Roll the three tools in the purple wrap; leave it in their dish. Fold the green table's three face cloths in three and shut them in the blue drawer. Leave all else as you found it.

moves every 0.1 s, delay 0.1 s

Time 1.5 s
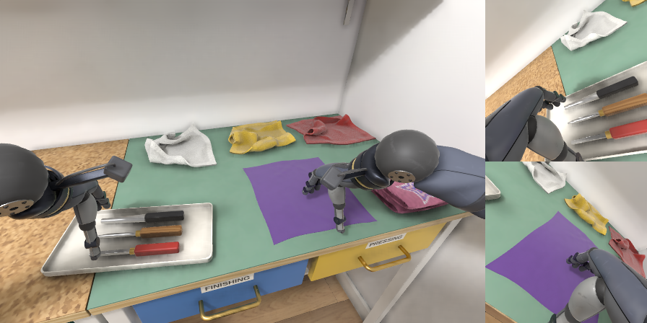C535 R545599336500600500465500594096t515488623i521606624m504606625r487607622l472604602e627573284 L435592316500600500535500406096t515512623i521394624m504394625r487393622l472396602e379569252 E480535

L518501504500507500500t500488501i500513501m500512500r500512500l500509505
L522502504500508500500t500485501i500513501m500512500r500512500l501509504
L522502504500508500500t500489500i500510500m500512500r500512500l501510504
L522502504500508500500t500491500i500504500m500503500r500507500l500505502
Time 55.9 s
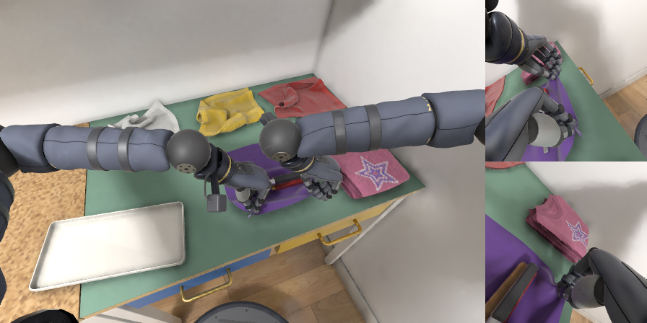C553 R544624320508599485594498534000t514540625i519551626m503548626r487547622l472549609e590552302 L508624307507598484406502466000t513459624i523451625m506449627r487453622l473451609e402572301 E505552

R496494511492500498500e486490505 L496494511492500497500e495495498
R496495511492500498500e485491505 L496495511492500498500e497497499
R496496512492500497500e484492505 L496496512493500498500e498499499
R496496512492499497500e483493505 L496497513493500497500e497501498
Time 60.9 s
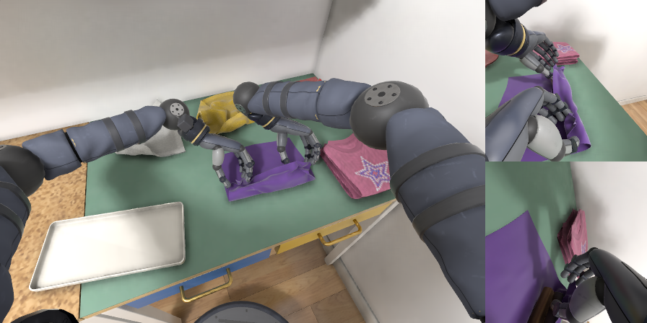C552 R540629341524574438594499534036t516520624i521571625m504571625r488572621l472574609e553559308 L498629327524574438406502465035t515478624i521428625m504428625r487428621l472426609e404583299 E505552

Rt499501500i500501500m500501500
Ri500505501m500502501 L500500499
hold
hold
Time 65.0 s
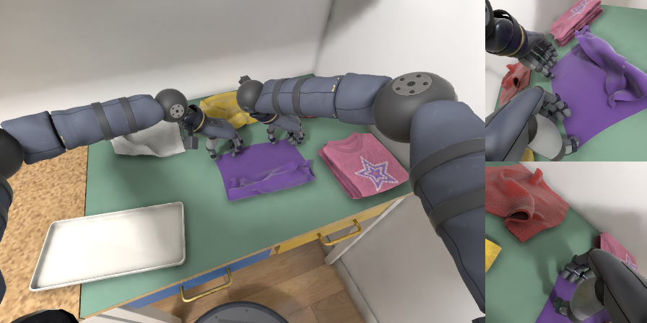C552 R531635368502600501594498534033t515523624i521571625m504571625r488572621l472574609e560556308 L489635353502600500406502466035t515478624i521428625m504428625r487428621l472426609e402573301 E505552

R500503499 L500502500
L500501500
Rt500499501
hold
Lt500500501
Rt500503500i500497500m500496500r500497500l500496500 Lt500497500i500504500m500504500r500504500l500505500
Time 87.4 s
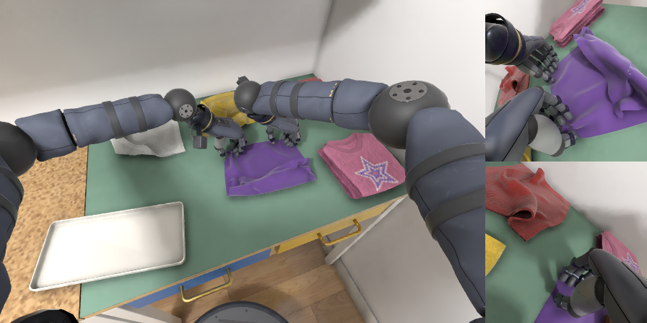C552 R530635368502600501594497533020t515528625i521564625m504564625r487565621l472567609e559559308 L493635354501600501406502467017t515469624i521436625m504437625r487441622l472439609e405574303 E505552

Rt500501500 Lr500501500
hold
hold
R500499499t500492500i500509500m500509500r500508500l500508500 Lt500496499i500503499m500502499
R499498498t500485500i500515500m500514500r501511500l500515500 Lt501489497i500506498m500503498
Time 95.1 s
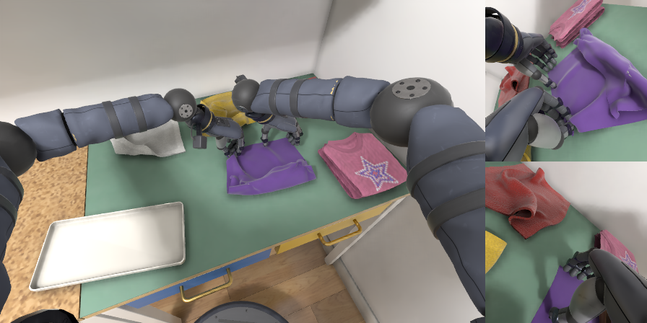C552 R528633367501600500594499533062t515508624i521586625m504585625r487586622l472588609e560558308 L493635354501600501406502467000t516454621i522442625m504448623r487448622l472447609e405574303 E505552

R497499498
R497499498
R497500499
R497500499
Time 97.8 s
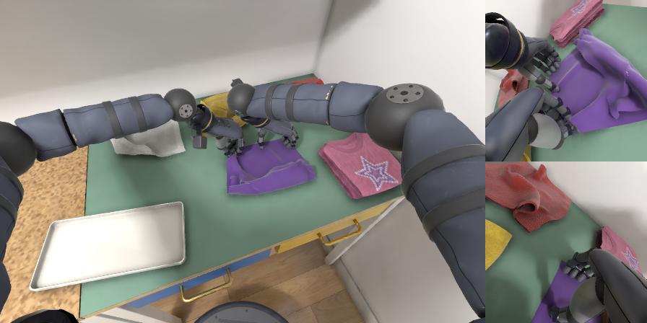C552 R525635366500600500594499533056t515510624i521580625m504581625r487581622l472583609e559560308 L493635354501600501406502467000t516454621i522442625m504448623r487449622l472447609e405574303 E505552

Ri500495500m500495500r500495500l500495500
Ri500495500m500495500r500495500l500495500
Rt500505500i500496500m500495500r500495500l500495500
Rt500505500i500496500m500496500r500495500l500495500
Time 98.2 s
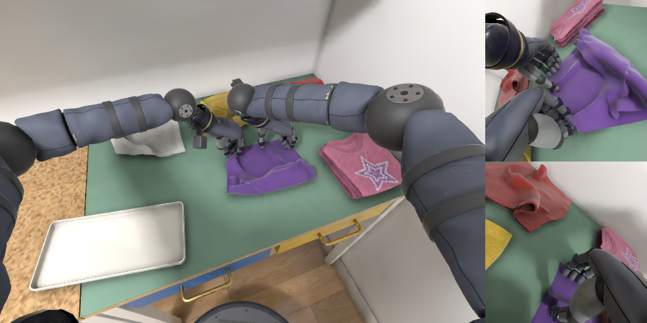C552 R525635366500600500594499533050t515510624i521575625m504576625r487576622l472577609e559560308 L493635354501600501406502467000t516454621i522442625m504448623r487449622l472447609e405574303 E505552

Rt500506500i500496500m500496500r500494500l500495500
Rt500506500i500496500m500496500r500494500l500495500
Rt500506500i500496500m500496500r500494500l500495500
Rt500507500i500496500m500496500r500494500l500495500
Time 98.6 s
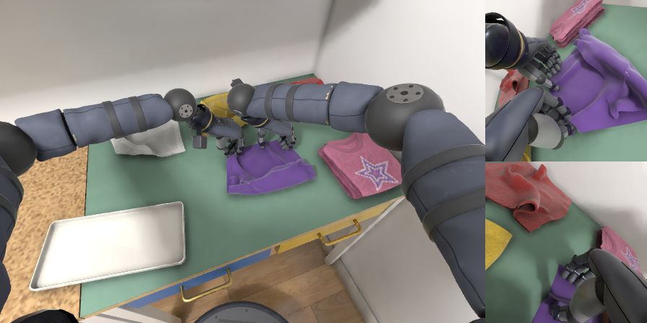C552 R525635365500600500594500533042t515512625i521569625m504570625r487567622l472570609e559560308 L493635354501600501406502467000t516454621i522442625m504448623r487449622l472447609e405574303 E505552

Ri500496500m500496500r500494500l500495500
Rt500508500i500496500m500496500r500494500l501494500
Ri500496500m500496500r500494500l501494500
Rt500509499i500496500m500496500r500494500l500495500
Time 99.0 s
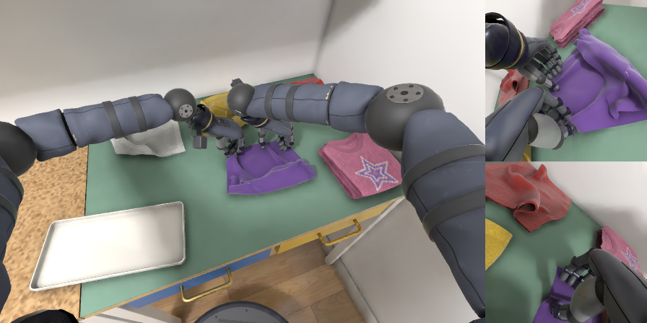C552 R525635365500600500594500534035t515515625i521565625m504565625r487560622l473562609e559560308 L493635354501600501406502467000t516454621i522442625m504448623r487449622l472447609e405574303 E505552

Rt500509499i500496500m500496500r500494500l500495500
Rt500509499i500496500m500496500r500494500l500495500
Rt501508500i500496500m500496500r500494500l500494500
Rt501508500i500496500m500496500r500494499l500494500
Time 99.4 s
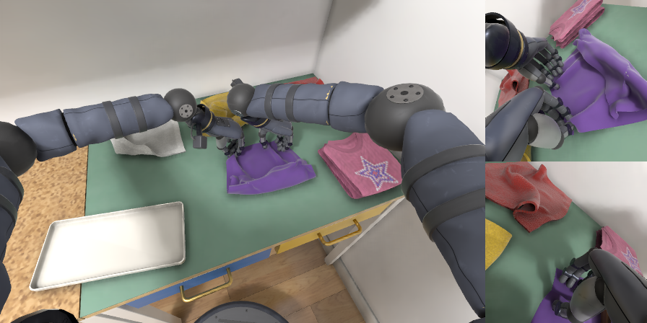C552 R525635365500600500594499533025t514519624i521560625m504560625r487552622l472556609e559560308 L493635354501600501406502467000t516454621i522441625m504449623r487449622l472447609e405574303 E505552

Rt501505500i500496500m500495500r500495499l500494500
Rt501503499i500496500m500495500l500495500
Ri500495500m500495500
Ri500495500m500495500
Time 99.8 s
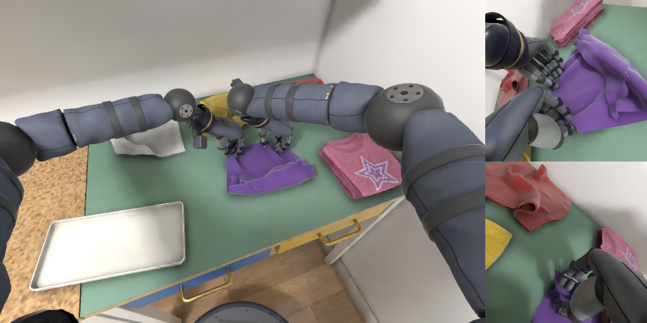C552 R525635365501600500594499533019t515520624i521555625m504554625r487547621l472549610e559560308 L493635354501600501406502467000t516454621i522441625m504449623r487449622l472447609e405574303 E505552

Rt500503500i500495500m500495500
Ri500495499m500495500
Ri500495499m500496500
Rt501512499i499496499m500499499
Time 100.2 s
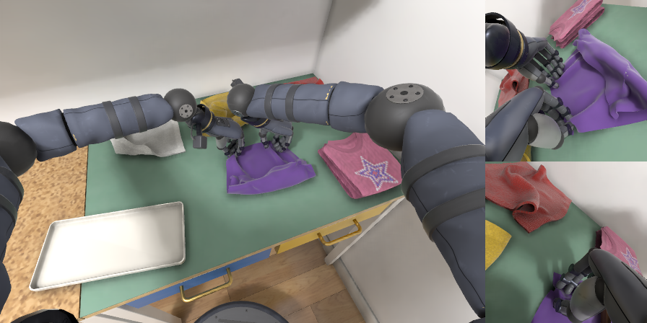C552 R525635366501600501594499533010t515522624i521548625m504547625r487547621l472549609e559560308 L493635354501600501406502467000t516454621i522441625m504449623r487449622l472447609e405574303 E505552

Rt501520496i499493497m500497498
Rt502526494i499490496m500495498
hold
Rt502520494i498493497m501496499 Li498512496m500501500
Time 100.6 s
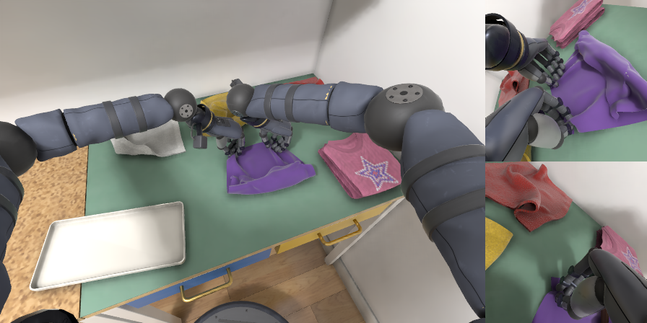C552 R525635365500600500594500534000t515531624i522544624m504545624r487547621l472549609e559560308 L494635354502600501406502467000t516453621i522441625m504449623r487449622l472447609e406574303 E505552

Rt502521493i497492496
hold
Lt502490496i499513496l500501500
Rm500496498
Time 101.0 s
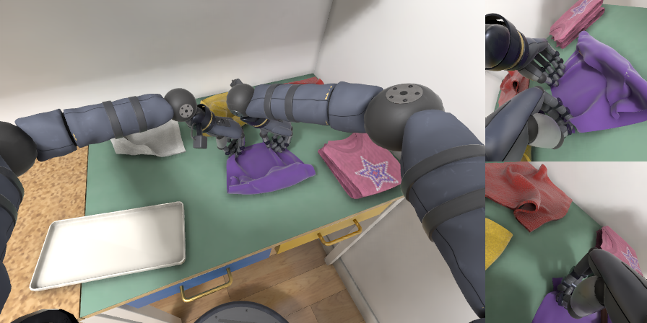C552 R525635365500600500594499534000t514532624i518546624m505545625r487547621l472549609e559560308 L494635354502600501406502467000t515453621i521441626m504449623r487449622l472448609e405574303 E505552

Lm500502499
Li499514495r500501500
Lt502489495
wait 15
R503499500 L500498500
R503496499 L500495499
R503493499 L500493498
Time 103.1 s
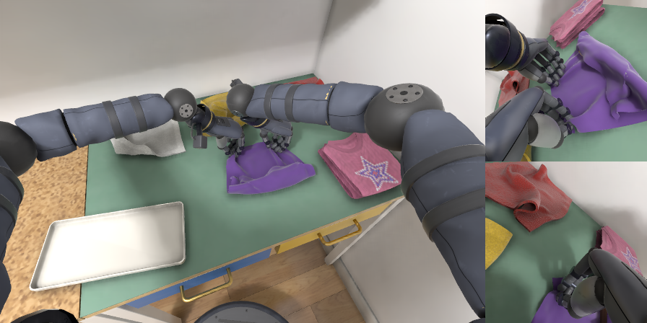C552 R525635365501600500594499534000t514532624i518546624m505545625r487547621l472549609e559560308 L494635354502600501406502467000t516453621i521441626m504450623r487450622l472448609e405573303 E505552

R502492498 L499492497
R502492498501501500500 L499492497501500500500
R503492498502500500500 L500493497502500501500
R504492499503500500500 L500493497502500501500
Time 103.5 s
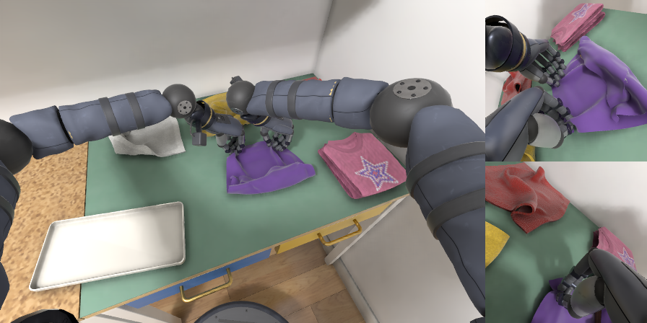C552 R525632364500600501594499533000t514532624i518546624m505545625r487547621l472549609e560558308 L494631353502600502406502467000t516453621i521441626m504450623r487450622l472448609e404572303 E505552

R504492498 L500493497502500501500
R503492497502500501500 L500493496502500501500
R503492498502500501500 L499493496502500501500
R503495499 L499496497
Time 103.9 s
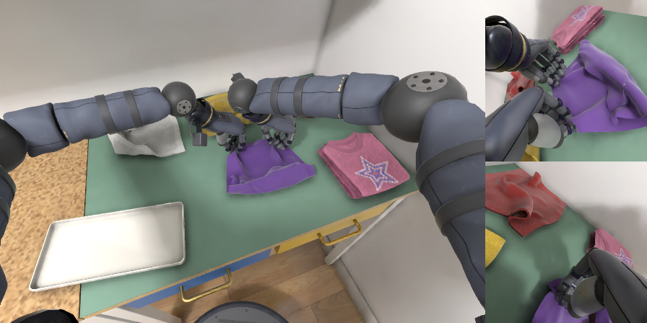C552 R526629363499600504594499534000t514532624i518546624m505544625r487547621l472549609e564554308 L494628352500600505406502467000t516453621i521441626m504450623r487450622l472448609e403570302 E505552

R503498500501501500500
hold
hold
R502494498501500500500 L501495496501500501500
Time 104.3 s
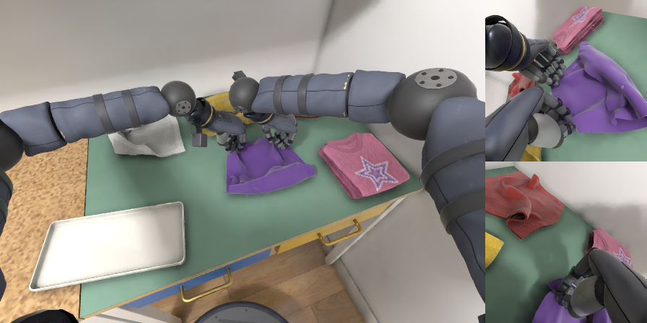C553 R526628363499600505594500533000t514532624i518546624m505544625r487547621l472549609e565554308 L494627351500600506406502467000t516453621i521441626m504450623r487450622l472448609e403570302 E505552

R502489494503500500500 L502490493503500502500
R503487491504500501500 L503488491503500502500
R503488490503500501500 L504488489503500501500
R504488491503500501500 L504489489503500501500
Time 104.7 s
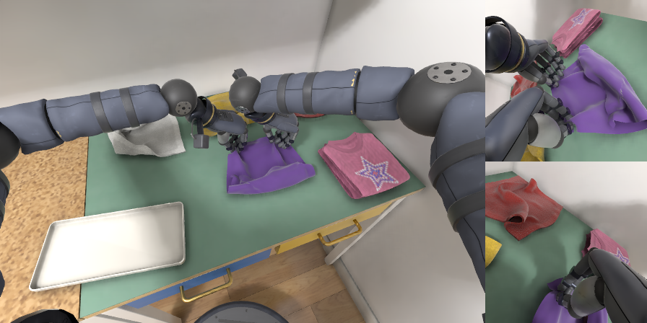C552 R526624360497600509594499533000t514532624i518546624m505545625r487547621l472549609e569550307 L495623348498600509406501467000t516453621i521441626m504450623r487450622l472448609e402567302 E505552

R504489491503500501500 L504489490503500501500
R504489490503501501500 L504489489503500501500
R504490488503501501500 L504490488503500501500
R505490487503500501500 L504491488503500501500e498493500
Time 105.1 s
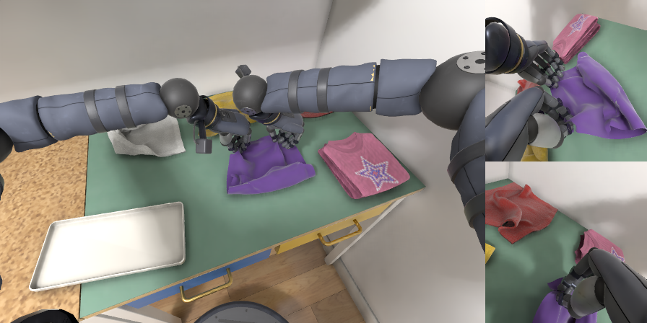C552 R528619356496599514594499533000t514532624i518546624m505545625r487547621l472549609e574547306 L497619344497599514406502467000t516453621i521441626m504450623r487450622l472448609e401565302 E505552

R505491488503500501500 L504491487503500501500e500491501
R505493488503500501500 L504492487503500501500e501494501
R505494487503500501500 L504494487503500502500e501498501
R505495486503500501500 L505495486504500501500
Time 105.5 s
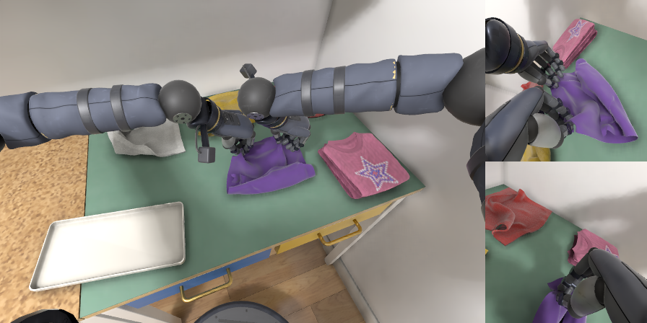C552 R530616350494598519594499533000t514532624i518546624m505545625r487547621l472549609e579544305 L499615339495598519406502467000t516453621i521441626m504450623r487450622l472448609e401563302 E505552

R505495486503500501500 L505496486504500501500
R506496486503500501500 L505496485503500501500
R506496486504500501500 L505496485503500502500
R506497485504500501500 L505496485504500502500
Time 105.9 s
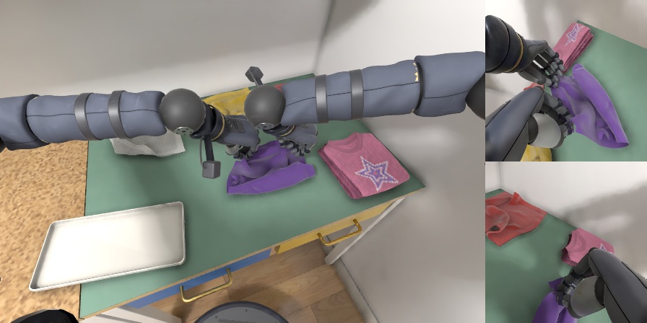C552 R532614345492597524594499533000t514532624i518546624m505545625r487547621l472549609e584543303 L501613333494597524406502467000t516453621i521441626m504450623r487450622l472448609e402563303 E505552

R505497485503500501500 L505497485504500501500
R505498485503500501500 L505499485503500501500
R505499485504500501500 L504500485503500502500
R505501485504500501500 L505501485504500502500
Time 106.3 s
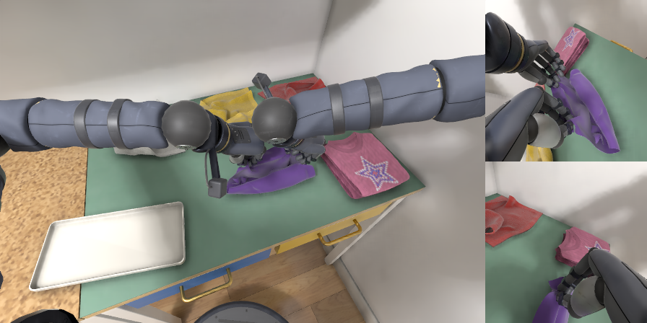C552 R534612338490595529594499533000t514532624i518546624m505545625r487547621l472549609e588542301 L503612326491595530406502467000t516453621i521441626m504450623r487450622l472448609e405564304 E505552

R505502485504500501500e506495497 L505502484505500502500
R506504485504500502500e503490497 L505503484505500501500
R506504486505500502500e504493497 L505504485504500501500
R505505487505500501500 L504506486504500502500
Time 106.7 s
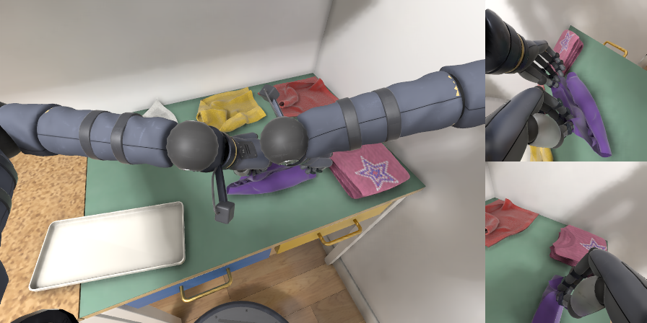C552 R536614332488593536594499533000t514532624i518546624m505545625r487547621l472549609e590540300 L506613320489592537406502467000t516453621i521441626m504450623r487450622l472448609e408566306 E505552

R505506487504500501500 L504507487504500502500
R504508488503500501500 L504507488504500502500
R504510489503500501500 L504509488503500501500
R504511489503500501500 L503511489503500501500e509506503
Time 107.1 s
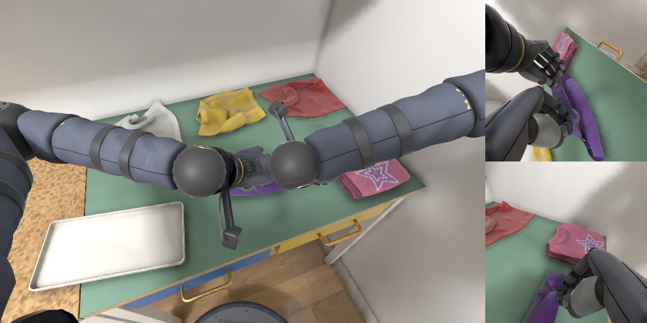C552 R538616327486590542594499533000t514532624i518546624m505545625r487547621l472549609e592542300 L507616315487590542405501467000t516453621i521441626m504450623r487450622l472448609e413570308 E505552

R503511490503500501500 L503512490503500501500e511508502
R502507494 L502508494502500501500
R501503498
hold
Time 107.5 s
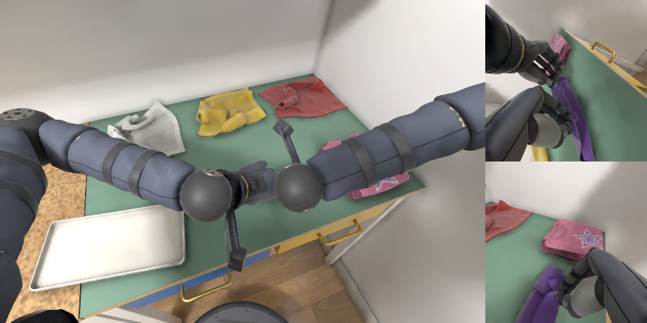C552 R539620324485588545594499533000t514532624i518546624m505545625r487547621l472549609e592545300 L509620312486588545405502468000t516453621i521441626m504450623r487450622l472448609e416573308 E505552

hold
R501503498 L500503498
R502507496 L501507496
R502508496 L501509496
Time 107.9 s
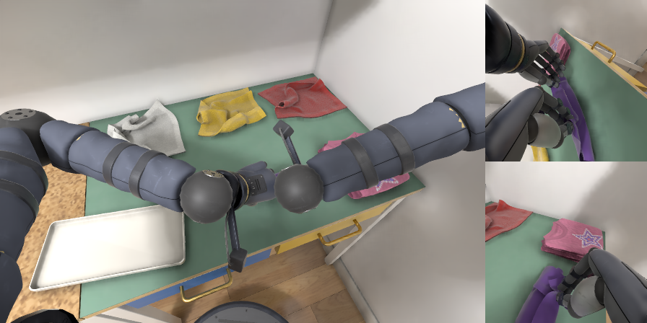C552 R540621323485588544594499533000t514532624i518546624m505545625r487547621l472549609e592546301 L509621311486588545405502468000t516453621i521441626m504450623r487450622l472448609e416574308 E505552

R501508496 L501508496
R501508497 L501508497
R501508498 L500509497
R501508499 L500509498
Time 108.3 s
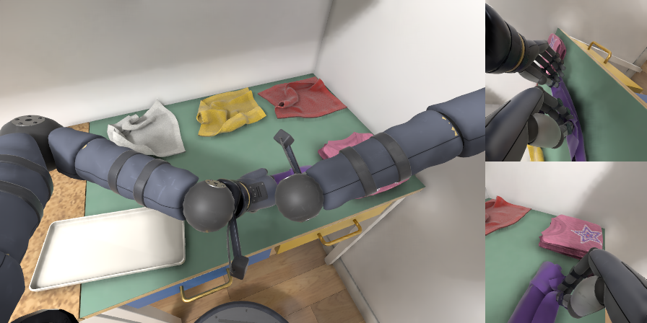C552 R540624322485588545594499533000t514532624i518546624m505545625r487547621l472549609e591548301 L509624310486588545405502467000t516453621i521441626m504450623r487450622l472448609e417576308 E505552

R501509499 L500508499
R500509500499500499500 L500508500499500500500
R500509500498500499500 L500509500498500499500
R500509500498500499500 L499509501498500499500
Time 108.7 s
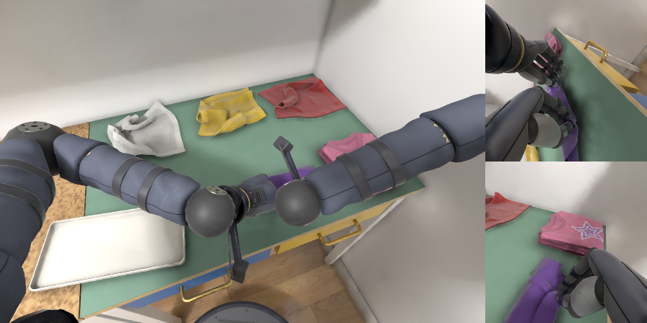C552 R540629321486589544594499533000t514532624i518546624m505545625r487547621l472549609e590551302 L509628309486589544405501467000t516453621i521441626m504450623r487450622l472448609e416579307 E505552

R500508501498500500500 L499508501
L499505500499500500500
R501501500
L500500500
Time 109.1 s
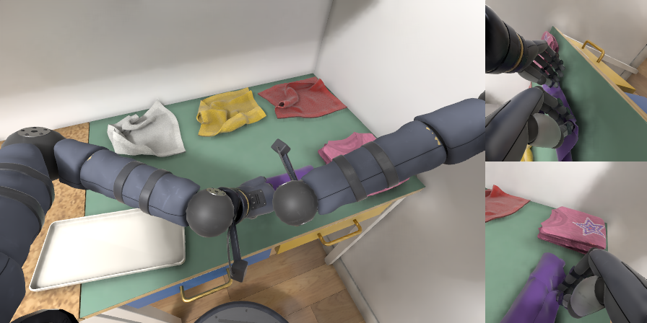C552 R540631322486590542594499533000t514532624i518546624m505545625r487547621l472549609e590552302 L509631310487590543405502468000t516453621i521441626m504450623r487450622l472448609e416580306 E505552

hold
hold
hold
R500500500
hold
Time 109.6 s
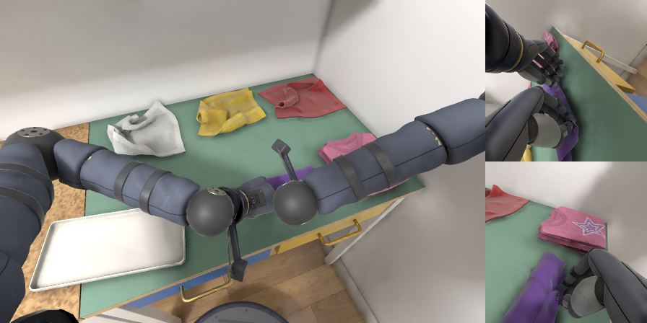C552 R540632322486590542594500533000t514532624i518546624m505545625r487547621l472549609e590552302 L509631310487590542405501467000t516453621i521441626m504450623r487450622l472448609e416580306 E505552

R501500500t503518494i502492496m500499498r500502501l500502500 L499500499t501492496i499512495m500500501r500499500l500499500
R502501500t502508497i502502500m499509500r500509501l499509501 L498501498t500504500i499503498m500492502r500491501l498492501
R504501499t501495500i502520502m499521501r499519501l499520501 L497501497t500519502i500492499m500482502r500483501l499485501
R505501499t501488501i501522502m500525502r500521500l500520500 L497501497t499525503i500488499r500480500l501481500
R504500500t500486502i500518501m500517501l501512499 L497501497t500521502i500487500m500486500r500488499
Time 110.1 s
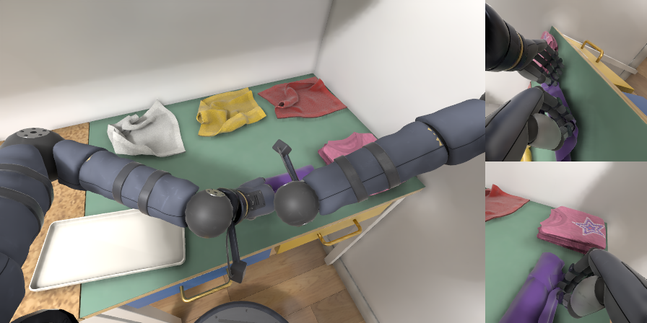C552 R541632321486590542594499533011t515532623i521557625m504559625r487561622l471563611e592552301 L508632309487590542405501467012t515464623i521437625m504437625r487438622l471436610e415581306 E505552

R503500500t500492501i500511500m500508500r501508499l501507499 L497501497t500510501i500493500m500493500r500493499l501492499
R503500499i500505499l501505499 L498501497i500498500
R504501499r500502500 L498501497
R504501500 L498501497e498497501
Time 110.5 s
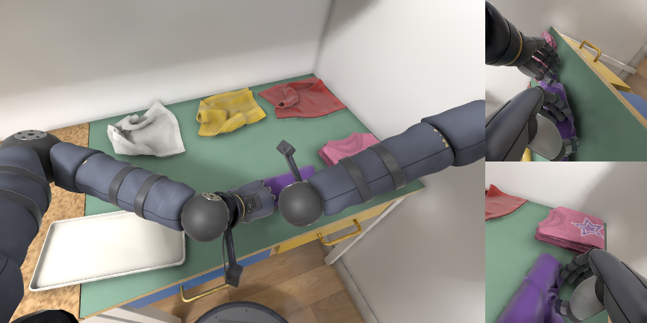C552 R543632321486590542594500533035t515521625i521572626m504572626r488572621l472573609e593552301 L507632308487590542405501467036t515479624i521427625m504428625r487428621l472425609e414581305 E505552

R504500500 L497501498
R503500499 L498500498
hold
hold
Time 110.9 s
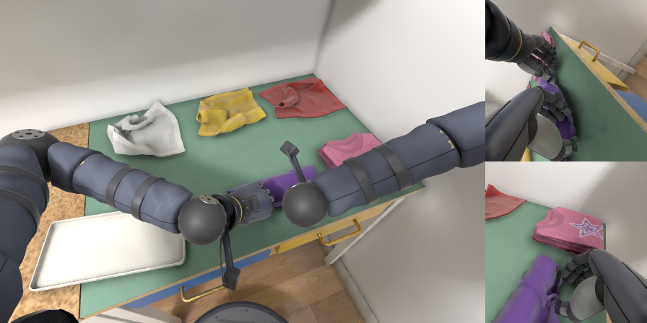C552 R544632321486590542594500533036t515521625i521572625m504572626r487573622l472575609e594551300 L506633307487590542405501467036t515479624i521427625m504428625r487427621l472425609e413581305 E505552

hold
R502499497499500499500 L501499497498500499500
R503498494497501498500 L502498493497500499500
R503497493496501498500 L502497492497500499500
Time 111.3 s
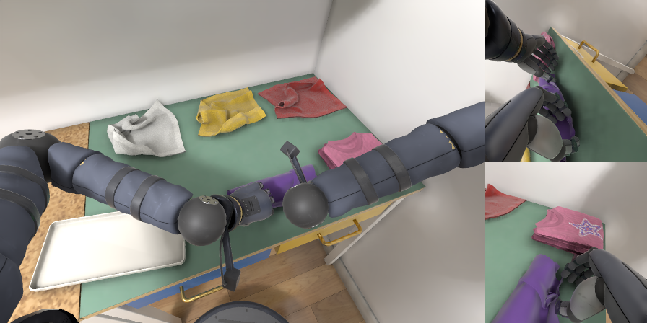C553 R545632320487590541594499533036t515521625i521572625m504572626r487573622l472575609e594551300 L507632306488591541405502467036t515479624i521427625m504428625r487427621l472425609e414581305 E505552

R502496494497500498500 L501496493496500499500
R503495496496499498500 L500495496495499498500
R503494498493498498500 L498494498494498497500
R504491500491497497500 L496491499492497497500
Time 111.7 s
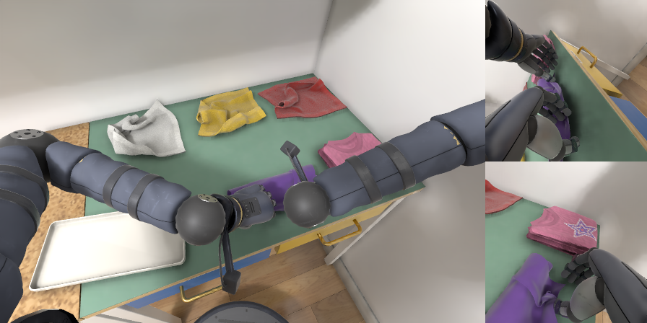C552 R546630318490593535594498534036t515521625i521572625m504572626r487573622l472575609e595549299 L507631303489593535406502466036t515479624i521427625m504428625r487427621l472425609e412580304 E505552

R506487502491497495500 L494488499490497496500
R508484504490497495500 L493486498490497495500
R509481505490496496500 L491484498490496495500
R511478506490496496500 L490482499490496496500
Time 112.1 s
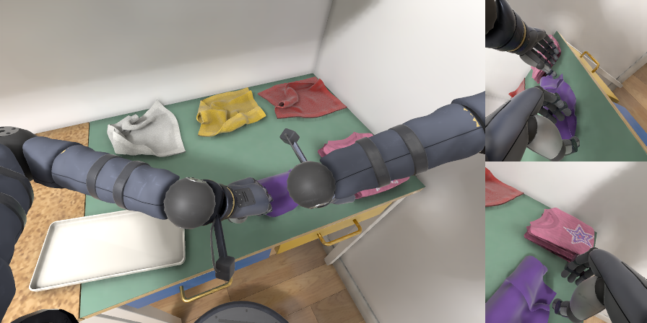C552 R549626318494597522593497538036t515521625i521572625m504572626r487573622l472575609e597543298 L505626302494597522407503462036t515479624i521427625m504428625r487427621l472425609e407577303 E505552

R512478506490496495500 L491482499490497496500
R508486504494498497500 L494488499494498497500
hold
R500500500
